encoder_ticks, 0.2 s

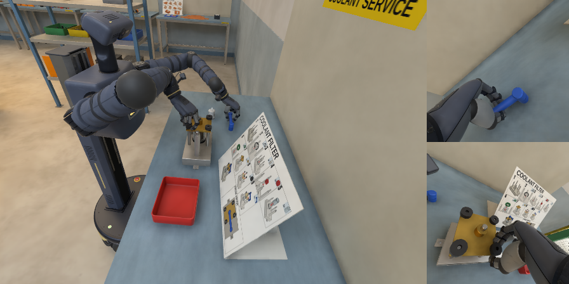R joints 125 21 -99 129 88 -94 125, 391 -47 998, 0 0 -100, 94 -35 0, 28, tips 15 25 124, 24 68 125, 6 68 125, -10 40 66, -21 39 60. L joints 96 55 -100 112 56 -70 71, 567 231 883, 0 0 -100, -99 -11 0, 11, tips 16 -31 124, 24 -58 126, 7 -58 126, -10 -43 56, -22 -41 51. Torso joints 591. Base. Camera 571 -768 1497, -7 78 -62, 99 14 6
3475,2283,921,3516,3052,975,3472,28,15,25,124,24,68,125,6,68,125,-10,40,66,-21,39,60,3137,2669,915,3322,2687,1254,2861,11,16,-31,124,24,-58,126,7,-58,126,-10,-43,56,-22,-41,51,591,0,0,2048

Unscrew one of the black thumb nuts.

3467,2313,928,3537,3021,1004,3401,21,15,29,124,24,64,125,6,65,125,-10,40,66,-21,39,60,3137,2668,915,3324,2686,1253,2864,13,16,-30,124,23,-60,126,7,-59,126,-10,-43,56,-21,-41,52,591,0,0,2048
